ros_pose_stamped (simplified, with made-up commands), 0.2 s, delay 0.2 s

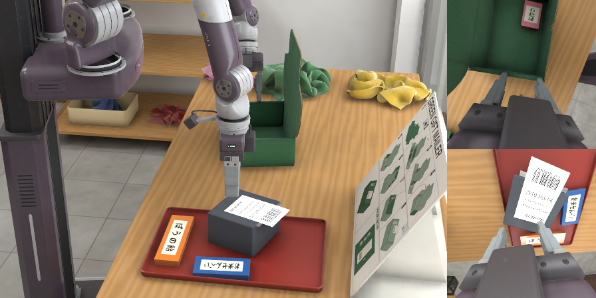R 351 -404 120, 0 -1 -100, -11 -99 1, 67. L 422 127 85, -1 -43 -90, -100 2 0, 60. Base. Camera 262 -1771 896, 5 89 -45, 100 -5 0
right_pose: {position: {x: 0.3513, y: -0.4040, z: 0.1195}, orientation: {x: 0.998, y: -0.055, z: 0.000, w: 0.006}}
right_gripper: {position: 0.0666}
left_pose: {position: {x: 0.4222, y: 0.1273, z: 0.0846}, orientation: {x: 0.682, y: -0.697, z: 0.157, w: 0.158}}
left_gripper: {position: 0.0599}
base: {forward: 0.0000, left: 0.0000, turn_left: 0.000}

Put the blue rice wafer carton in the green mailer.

right_pose: {position: {x: 0.3307, y: -0.5098, z: 0.1201}, orientation: {x: 0.998, y: -0.065, z: -0.001, w: -0.001}}
left_pose: {position: {x: 0.4220, y: 0.1260, z: 0.0781}, orientation: {x: 0.685, y: -0.696, z: 0.152, w: 0.154}}
base: {forward: -0.0001, left: 0.0000, turn_left: 0.000}
